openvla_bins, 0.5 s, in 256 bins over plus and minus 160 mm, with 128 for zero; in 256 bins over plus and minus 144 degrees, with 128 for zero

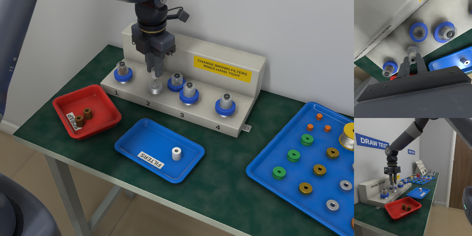R -59 -128 995, 0 70 72, 72 50 -49, 20. Base. Camera 722, 0 -70 -71

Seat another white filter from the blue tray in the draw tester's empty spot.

127 130 130 128 128 128 38 128 128 128
